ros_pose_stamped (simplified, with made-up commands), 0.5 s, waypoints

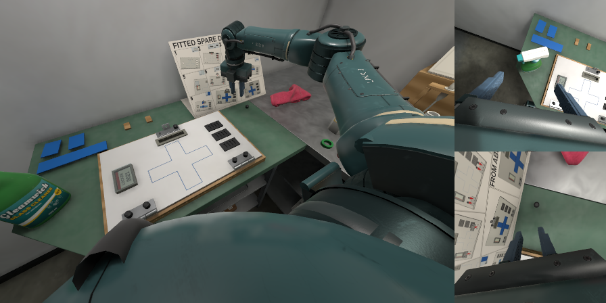R 603 -398 90, 9 -19 -98, -89 -46 1, 32. L 396 302 309, 46 7 -88, 14 -99 -1, 105. Base. Head -31 49. Camera 96 -40 419, 56 -34 -76, -52 -86 0
right_pose: {position: {x: 0.6027, y: -0.3975, z: 0.0902}, orientation: {x: 0.851, y: -0.514, z: 0.087, w: 0.057}}
right_gripper: {position: 0.0319}
left_pose: {position: {x: 0.3963, y: 0.3019, z: 0.3095}, orientation: {x: -0.968, y: -0.066, z: -0.240, w: 0.020}}
left_gripper: {position: 0.1048}
base: {forward: 0.0000, left: 0.0000, turn_left: 0.000}
head: {pan: -0.544, tilt: 0.863}

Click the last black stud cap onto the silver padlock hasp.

right_pose: {position: {x: 0.6030, y: -0.4544, z: 0.0506}, orientation: {x: 0.863, y: -0.488, z: 0.108, w: 0.068}}
left_pose: {position: {x: 0.3963, y: 0.3019, z: 0.3094}, orientation: {x: -0.968, y: -0.066, z: -0.239, w: 0.020}}
base: {forward: 0.0000, left: -0.0001, turn_left: 0.000}
